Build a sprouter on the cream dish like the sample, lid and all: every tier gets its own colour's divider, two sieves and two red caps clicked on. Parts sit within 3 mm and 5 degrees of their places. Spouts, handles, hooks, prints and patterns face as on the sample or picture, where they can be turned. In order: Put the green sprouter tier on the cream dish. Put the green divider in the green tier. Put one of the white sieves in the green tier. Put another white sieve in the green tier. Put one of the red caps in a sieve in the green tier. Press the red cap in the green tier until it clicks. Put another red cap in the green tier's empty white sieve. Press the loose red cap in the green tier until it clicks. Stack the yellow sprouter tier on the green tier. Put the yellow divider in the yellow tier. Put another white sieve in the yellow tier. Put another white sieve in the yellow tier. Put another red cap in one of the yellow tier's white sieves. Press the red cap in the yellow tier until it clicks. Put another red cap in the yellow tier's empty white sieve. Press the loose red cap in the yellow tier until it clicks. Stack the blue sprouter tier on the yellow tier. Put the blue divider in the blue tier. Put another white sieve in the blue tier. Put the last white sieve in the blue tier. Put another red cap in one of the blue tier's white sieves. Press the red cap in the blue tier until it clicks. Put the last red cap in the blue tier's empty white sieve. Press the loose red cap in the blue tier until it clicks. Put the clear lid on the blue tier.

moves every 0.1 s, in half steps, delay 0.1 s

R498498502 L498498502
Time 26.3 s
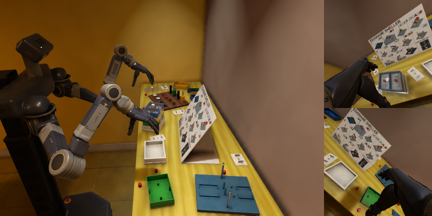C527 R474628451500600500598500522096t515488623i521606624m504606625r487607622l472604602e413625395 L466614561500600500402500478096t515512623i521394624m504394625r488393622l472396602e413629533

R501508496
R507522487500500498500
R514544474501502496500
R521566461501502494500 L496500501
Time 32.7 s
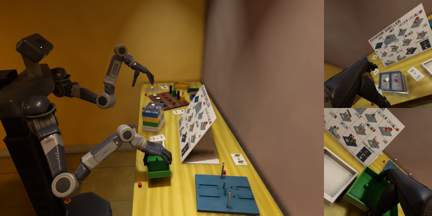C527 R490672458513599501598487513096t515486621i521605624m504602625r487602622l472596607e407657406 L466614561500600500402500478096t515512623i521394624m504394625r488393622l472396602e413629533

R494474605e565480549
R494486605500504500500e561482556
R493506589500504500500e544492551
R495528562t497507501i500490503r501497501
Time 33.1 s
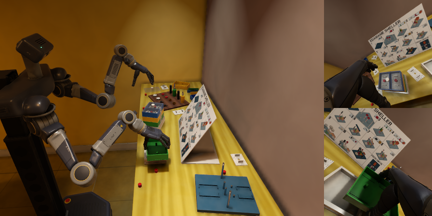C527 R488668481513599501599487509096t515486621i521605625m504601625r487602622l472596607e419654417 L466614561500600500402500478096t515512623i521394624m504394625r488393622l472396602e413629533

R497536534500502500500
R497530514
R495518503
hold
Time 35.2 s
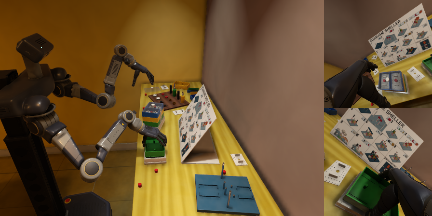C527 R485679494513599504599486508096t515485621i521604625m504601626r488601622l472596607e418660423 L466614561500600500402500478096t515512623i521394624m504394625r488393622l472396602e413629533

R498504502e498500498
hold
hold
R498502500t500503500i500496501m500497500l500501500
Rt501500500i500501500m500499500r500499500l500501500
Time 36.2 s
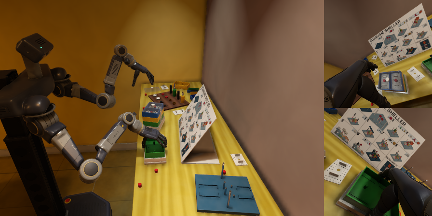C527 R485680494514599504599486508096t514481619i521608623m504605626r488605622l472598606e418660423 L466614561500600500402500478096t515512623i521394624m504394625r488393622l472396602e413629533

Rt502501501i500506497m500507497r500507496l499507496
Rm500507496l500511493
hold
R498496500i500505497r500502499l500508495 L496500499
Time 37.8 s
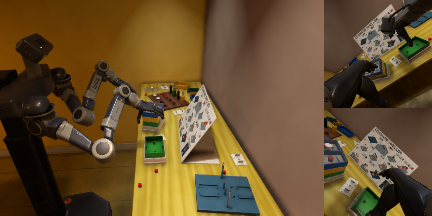C527 R478643511512599507594486530096t515482620i521611622m504613622r487613618l472610598e434638435 L439635547500600500400500494096t515512623i521394624m504394625r488393622l472396602e389637500

R486450536500488498500
R491468523500492498500
R494486509
hold
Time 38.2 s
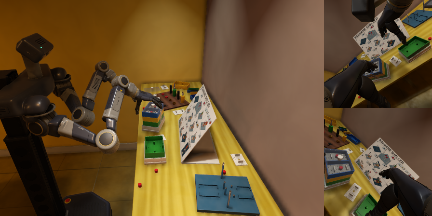C527 R476635517512599508592486536096t515482620i521611622m504613622r487613618l472610598e437633439 L439635547500600500400500493096t515512623i521394624m504394625r488393622l472396602e389636500

hold
R498498502
hold
L495500503
hold
L496498501
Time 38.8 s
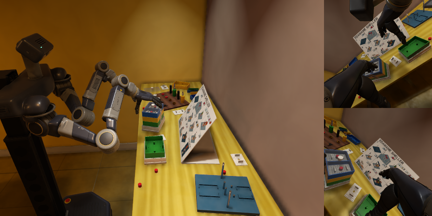C527 R476635517512599508592486536096t515482620i521611622m504613622r487613618l472610598e437633439 L439635548500600500400500493096t515512623i521394624m504394625r488393622l472396602e389636500

hold
hold
hold
B503502502
B508505505
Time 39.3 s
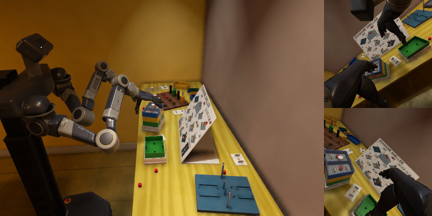C527 R476635517512599509592485536096t515482620i521611622m504613622r487613618l472610598e437633439 L439635548500600500400500493096t515512623i521394624m504394625r488393622l472396602e390636501

B514509509
B519514513
R501502506 B525518517
B530521520
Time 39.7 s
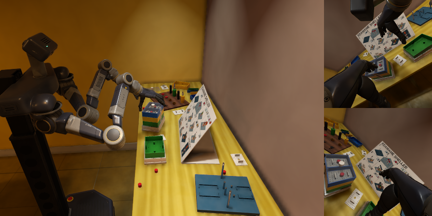C527 R482635530512599509591486540096t515482620i521611622m504613622r487613618l472610598e446633451 L444635559500600500401500489096t515512623i521394624m504394625r488393622l472396602e397636510

B534524524
B538527527
B542530529
L497500503 B546533531
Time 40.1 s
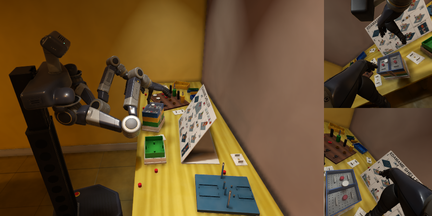C527 R493635557511599510587485547096t515482620i521611622m504613622r487613618l472610598e463633475 L452635583500600500402500482096t515512623i521394624m504394625r488393622l472396602e409636530

B549535534
B551537536
B553539537
B555540538
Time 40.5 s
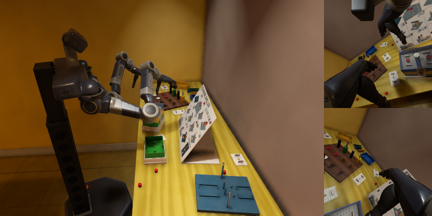C527 R504635595510599511581486556096t515482620i521611622m504613622r487613618l472610598e483633510 L460635617500600500404500471096t515512623i521394624m504394625r488393622l472396602e423636560

B556541539
B557541539
B557541539
B556541539
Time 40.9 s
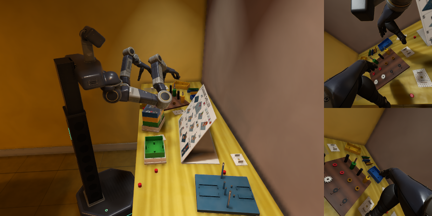C527 R511635639509599512574486566096t515482620i521611622m504613622r487613618l472610598e501633552 L465635655500600500409500460096t515512623i521394624m504394625r488393622l472396602e435636594

B555540539
B554539538
B552537536
B549535533
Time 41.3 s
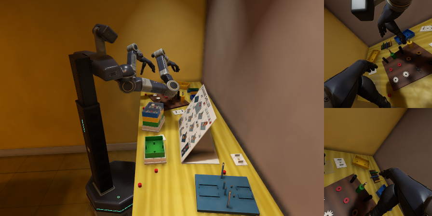C527 R513635681507599513566486574096t515482620i521611622m504613622r487613618l472610598e512633593 L465635692500600500414500449096t515512623i521394624m504394625r488393622l472396602e442636627

B546533531
B542531529
B538528527
B534524524
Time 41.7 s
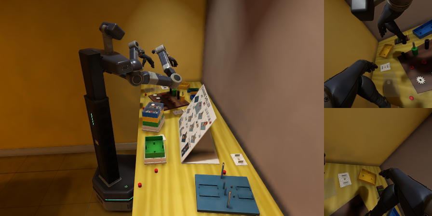C527 R510635714506599513559486580096t515482620i521611622m504613622r487613618l472610598e518633627 L462635721500600500419500442096t515512623i521394624m504394625r488393622l472396602e445636654

B530520520
B525517517
B519513513
B513510510
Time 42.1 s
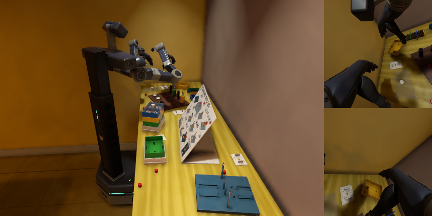C527 R508635734505599514555486583096t515482620i521611622m504613622r487613618l472610598e520633647 L459635738500600500422500437096t515512623i521394624m504394625r488393622l472396602e446636670

B508506506
hold
hold
hold
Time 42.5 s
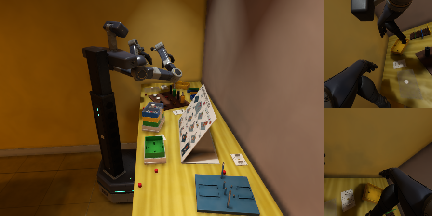C527 R507635737505599514554486583096t515482620i521611622m504613622r487613618l472610598e521633651 L458635740500600500423500437096t515512623i521394624m504394625r488393622l472396602e446636673

hold
hold
hold
hold
